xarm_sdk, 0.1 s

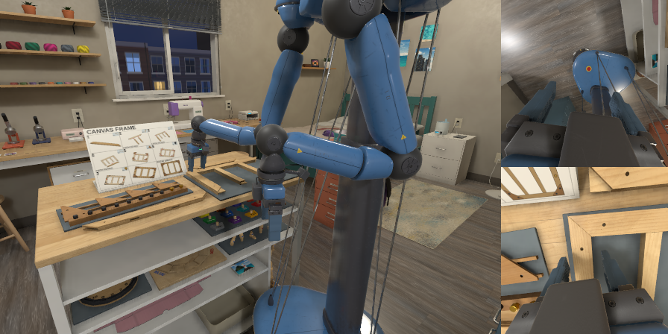R 474 -455 67, 13 -17 -98, -81 -59 0, 57. L 236 206 115, 0 0 -100, 0 -100 0, 94. Base. Camera 357 799 472, -11 -94 -31, -99 12 -1
right.set_servo_cartesian([473.8, -454.6, 67.2, -179.8, -12.1, -54.0])
right.set_gripper_position(511)
left.set_servo_cartesian([235.6, 205.8, 115.1, 180.0, 0.0, 0.0])
left.set_gripper_position(850)
base.move(0.0, 0.0, 0.0)

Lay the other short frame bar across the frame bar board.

right.set_servo_cartesian([470.3, -488.3, 79.9, -179.8, -12.1, -37.6])
right.set_gripper_position(525)
left.set_servo_cartesian([235.6, 205.5, 115.2, 180.0, 0.0, 0.0])
base.move(-0.1, 0.0, 0.0)
